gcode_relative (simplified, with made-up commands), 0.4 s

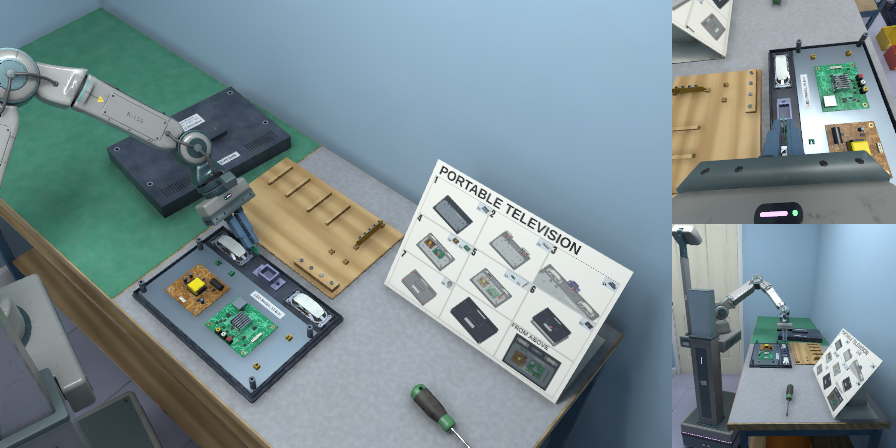R -11 -531 100, -62 -17 -77, -27 96 0, 7. Base. Camera -960 -157 1286, 56 -35 -75, -53 -85 -1

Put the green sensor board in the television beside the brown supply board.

G91 G1 X20.3 Y46.5 Z-14.0 A0.0 B0.0 C0.0 S0.0
